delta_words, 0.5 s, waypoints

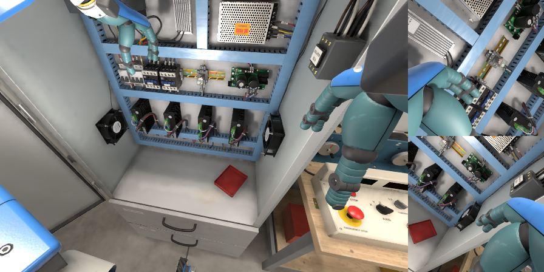R 147 156 129, 0 100 0, 24 0 97, 96, tips 15 -12 123, 21 106 124, 4 106 125. L -156 155 427, -6 99 12, -44 9 -89, 67, tips 15 -6 124, 21 -87 126, 4 -88 125. Base. Camera 1493, 0 70 71, 100 0 0

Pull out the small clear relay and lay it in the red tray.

R right 0 tipaway 0t500500500 L right 34 down 16 away 18 tipaway 10 cw 19 tipleft 7 close 49t502465495i499525497m500518498 B500501500
